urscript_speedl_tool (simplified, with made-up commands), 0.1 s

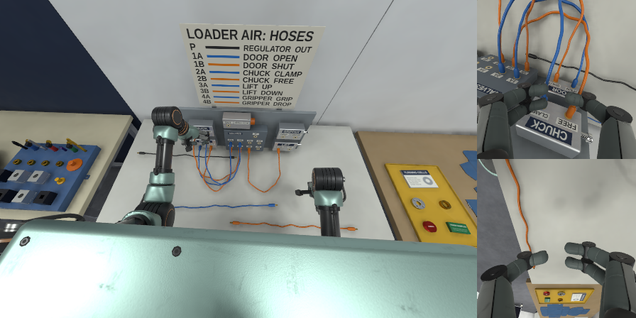R 321 660 184, 26 96 1, -3 0 100, 22, tips 0 -20 130, 12 19 131, -12 19 131. L -178 600 433, 22 94 25, -96 25 -10, 23, tips 0 20 130, 12 -19 131, -12 -20 131. Base. Camera 787, 0 87 50, 100 0 0

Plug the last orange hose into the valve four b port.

right: speedl(in_tool([0.000, 0.000, 0.000, 0.00, 0.00, 0.00]), a=5)
right: rq_move(210)
right: set_thumb([0.000, 0.000, 0.000])
right: set_index([0.000, 0.000, 0.000])
right: set_middle([0.000, 0.000, 0.000])
left: speedl(in_tool([0.203, 0.170, -0.005, -0.49, -0.34, -1.08]), a=5)
left: rq_move(210)
left: set_thumb([0.000, 0.000, 0.000])
left: set_index([0.000, 0.000, 0.000])
left: set_middle([0.000, 0.000, 0.000])
set_base([-0.003, 0.000, 0.00])
